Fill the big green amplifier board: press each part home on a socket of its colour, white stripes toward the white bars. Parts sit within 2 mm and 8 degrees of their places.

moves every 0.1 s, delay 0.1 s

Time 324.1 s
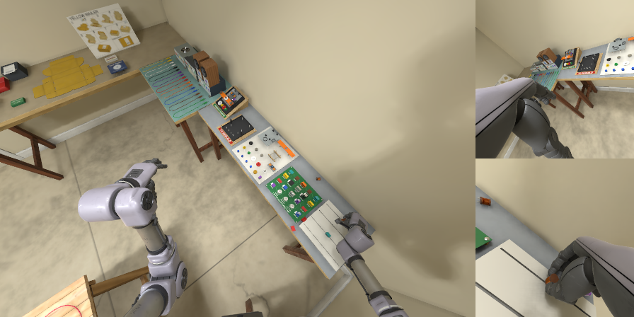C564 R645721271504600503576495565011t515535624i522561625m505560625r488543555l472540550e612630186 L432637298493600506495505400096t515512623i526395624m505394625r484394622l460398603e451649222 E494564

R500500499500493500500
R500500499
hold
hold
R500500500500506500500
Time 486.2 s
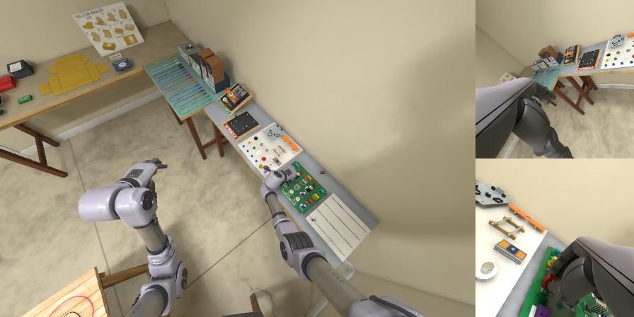C564 R571724336517598513581478554004t512538622i521557625m505557625r488543556l472540551e548648242 L427639296493600506495506400096t515512623i526395624m505394625r484394622l460398603e447652220 E494564

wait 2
R501514495
R501510496
R500507497
R500504498
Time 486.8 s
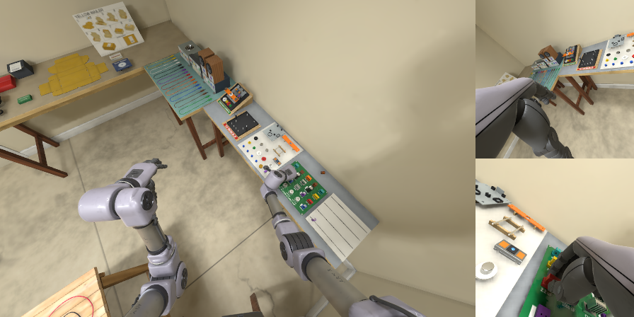C564 R571724336517598513581479554004t512538622i521557625m505557625r488543556l472540551e548648242 L427639296493600506495505400096t515512623i526395624m505394625r484394622l460398603e447652220 E494564

R500500499
R500498500
R500498501
hold
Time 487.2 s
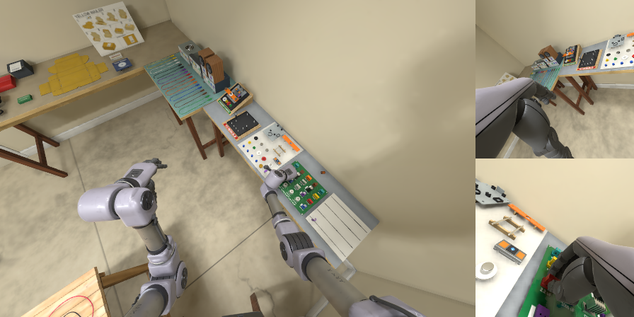C564 R571723336517598512581480555004t512538622i521557625m505557626r488543556l472540551e548648242 L427639296493600506495505400096t515512623i526395624m505394625r484394622l460398603e447652221 E494564

hold
Rt505527488i499485494m500485492
Rt500501500i500499500m500499500
Rt500499500i500501500m500501500
hold
Rt500501499i500501499m500500499
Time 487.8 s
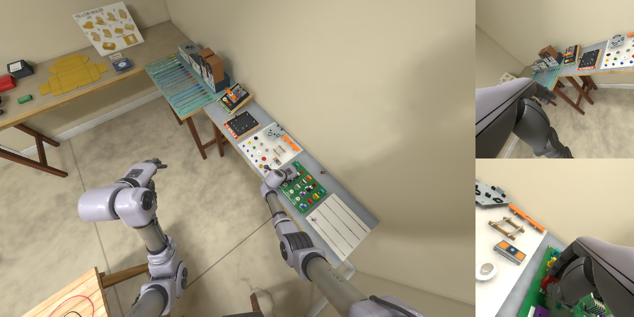C564 R571723336517598512581480555009t512535623i521559626m505559626r488543556l472540551e548648242 L427639296493600506495505400096t515512623i526395624m505394625r484394622l460398603e447652220 E494564

Rt500501499m500501499
Rt500497499i500505499m500505499r500500501
Rt502495500i500505500m500506499r500498505l500499504
Rt502495502m500503500r500499505
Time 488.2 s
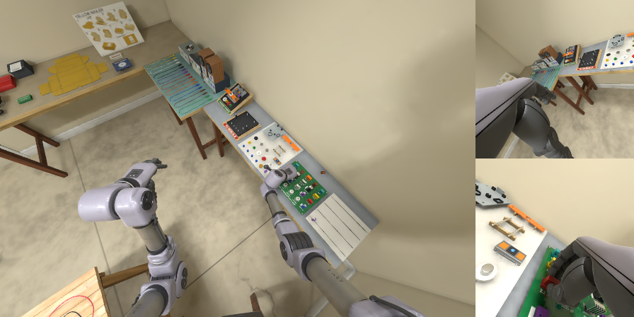C564 R571723336517598512581480555016t513533623i522563625m505564625r488542557l472540552e548648242 L427639296493600506495505400096t515512623i526395624m505394625r484394622l460398603e447652220 E494564

Rt502498502i500501501r500499505l500499504
R500496500m500499500r500499505l500499504
R500490500r500499505l500499504
R500483499499499500500l500499503
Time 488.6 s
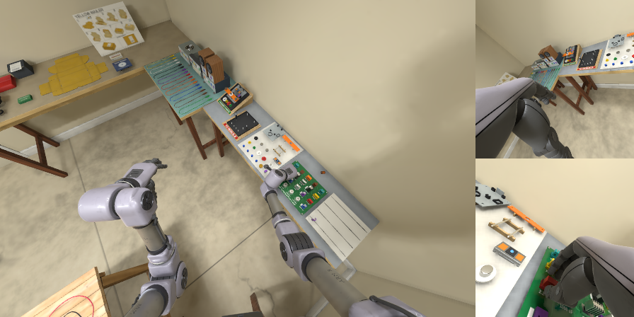C564 R571721336517598512581480555019t514530624i522564626m505564625r489540563l473539557e548648242 L427639296493600506495505400096t515512623i526395624m505394625r484394622l460398603e447652220 E494564

R500477499l500499502
R499473497498497501500
R498471493496493501500
R498476486495490500500
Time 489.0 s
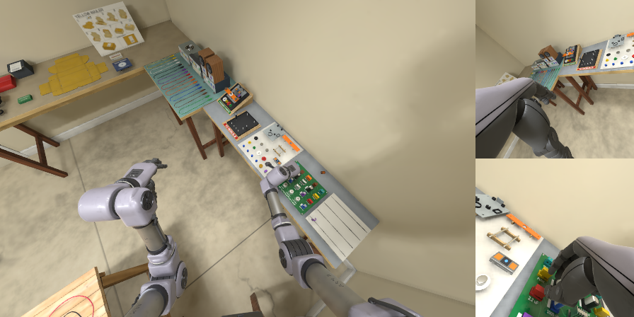C564 R570709334515598509578483560019t515530624i522564626m505564625r489540566l473538560e547650235 L427639296493600506495505400096t515512623i526395624m505394625r484394622l460398603e447652220 E494564

R496480480494487501500
R495486475492486501500
R494491472492485501500
R494495470492485501500
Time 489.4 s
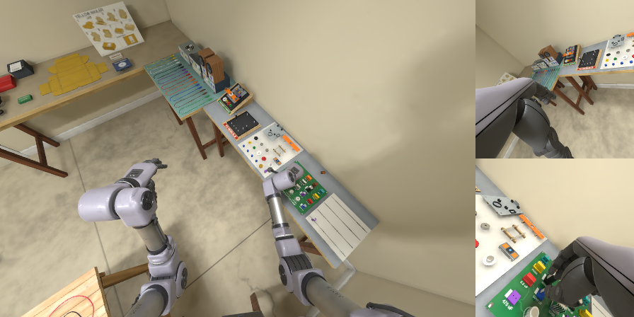C564 R569702325513599503566489574019t515530624i522564626m505564625r489540566l473538560e547652226 L427639296493600506495505400096t515512623i526395624m505394625r484394622l460398603e447652220 E494564

R494497469492485501500
R493499470492485501500
R493500470492485502500
R494501472492485502500
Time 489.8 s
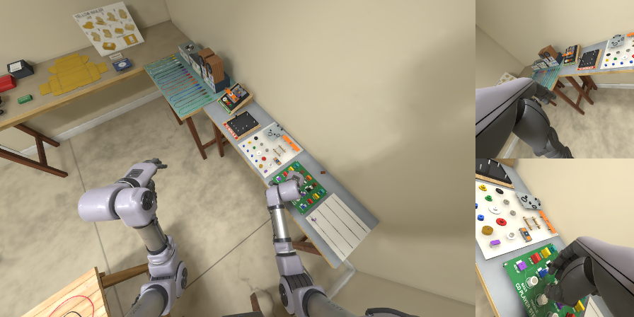C564 R566701311511599494547500588018t515530624i522564626m505564625r489540566l473538560e546653213 L427639296493600506495505400096t515512623i526395624m505394625r484394622l460398603e447652220 E494564

R495503476492486501500
R496505482493488501500
R497508489494491501500
R499508494496494501500
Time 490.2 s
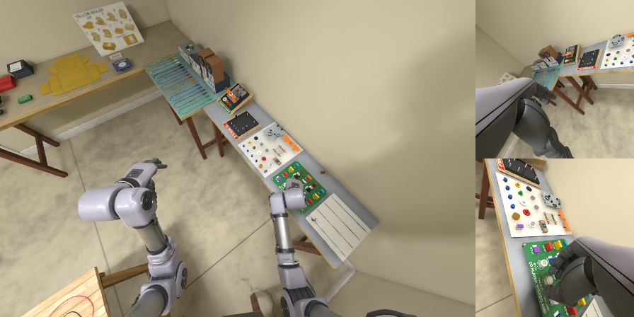C564 R564703302511598486529511595018t515530624i522564626m505564625r489540566l473538560e546653205 L427639296493600506495505400096t515512623i526395624m505394625r484394622l460398603e447652220 E494564

hold
R500501500500499500500
hold
hold
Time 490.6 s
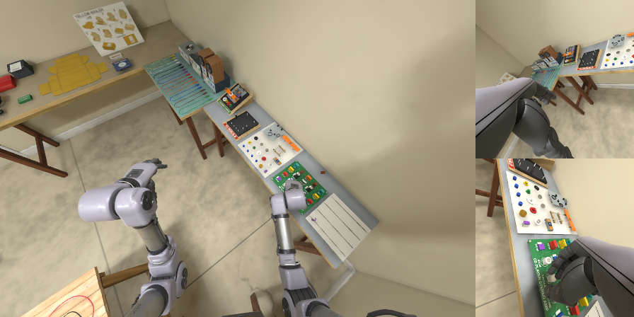C564 R563704301512598484524513596018t515531624i522564626m505564625r489540566l473538560e547653204 L427639296493600506495505400096t515512623i526395624m505394625r484394622l460398603e447652220 E494564

Rt500499500i500502500m500499500
Rt500490502i501512503m500493496
Rt500475502i502526502m500482477
Rt500465499i503534499m500480460
Rt501468496i503527496m500492461
Rm500498477
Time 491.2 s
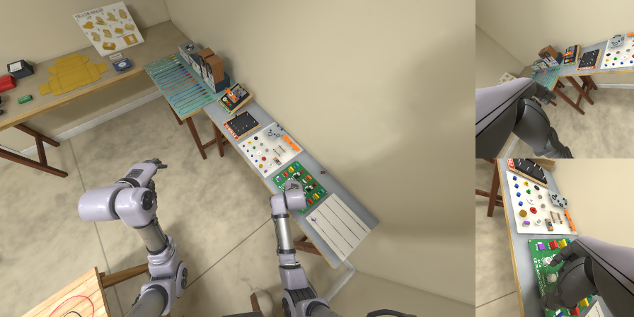C564 R563704301512598484524513596053t515501626i525596627m505543592r489540566l473538560e547653204 L427639296493600506495505400096t515512623i526395624m505394625r484394622l460398603e447652220 E494564

Rm500499492
Rm500499495
Rt500499500
hold
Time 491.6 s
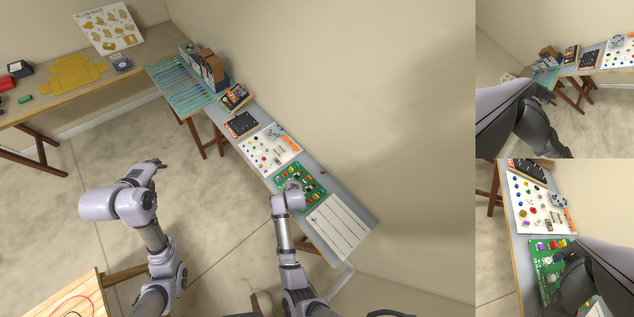C564 R563704301512598484524513596069t515488623i525600626m505543576r489540566l473538560e547653204 L427639296493600506495505400096t515512623i526395624m505394625r484394622l460398603e447652220 E494564

hold
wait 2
B503502496
B508505488
B513508478
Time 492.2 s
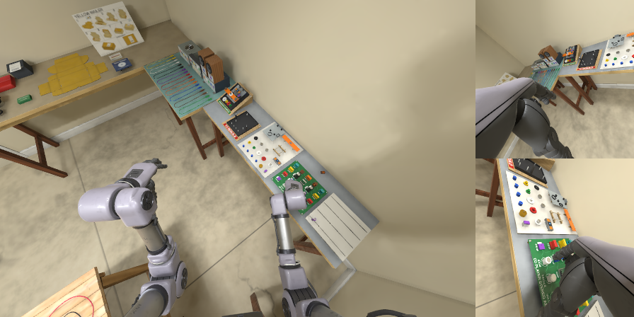C564 R564704300512598484525513596069t515487623i525600626m505543574r489540566l473538560e547653205 L427639297493600506495505400096t515512623i526395624m505394625r484394622l460398603e447652221 E494564

B519511469
B525514461
B530517454
B534519446
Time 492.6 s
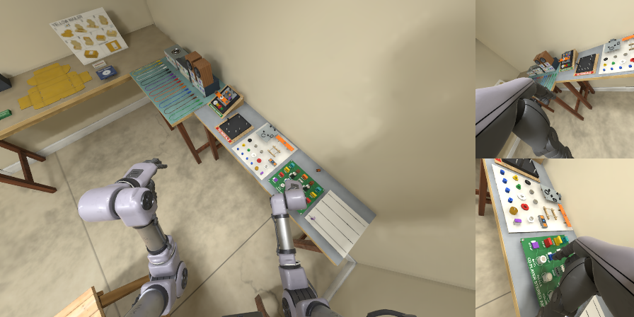C564 R565702295511598484528513595069t515487623i525600626m505543574r489540566l473538560e545650200 L429636296493600506492505400096t515512623i526395624m505394625r484394622l460398603e446649219 E494564

B539522438
B543523433
B546524428
B548525424
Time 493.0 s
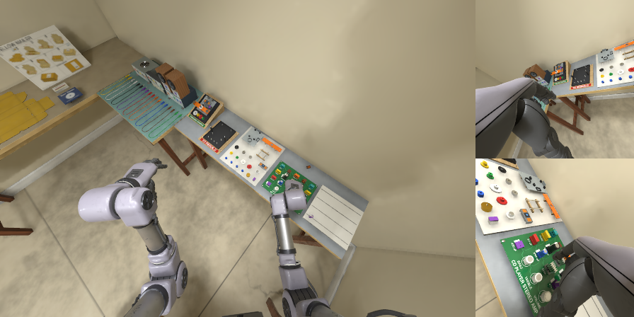C565 R566704300510598483530513595069t515487623i525600626m505543574r489540566l473538560e542652206 L429639303493600506489505401096t515512623i526395624m505394625r484394622l460398603e444651231 E494564

B549526423
B551527419
B551527420
B551527421
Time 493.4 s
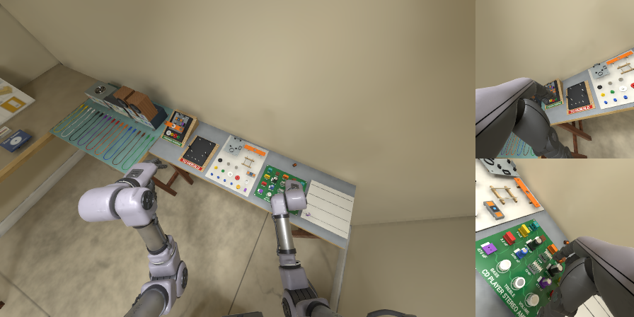C564 R564704299510598483531513594069t515487623i525600626m505543574r489540566l473538560e540652205 L428639303493600506489505401096t515512623i526395624m505394625r484394622l460398603e442651230 E494564

B550527422
B547525426
B546524428
B542522434
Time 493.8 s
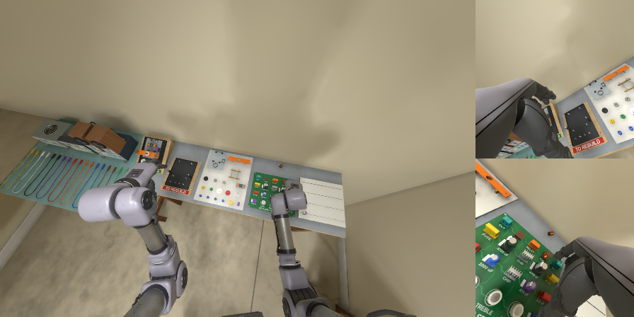C564 R565703299511598483529513595069t515487623i525600626m505543574r489540566l473538560e544652204 L428638301493600506491505401096t515512623i526395624m505394625r484394622l460398603e445651225 E494564

B539521439
B533519447
B528516454
B524514461
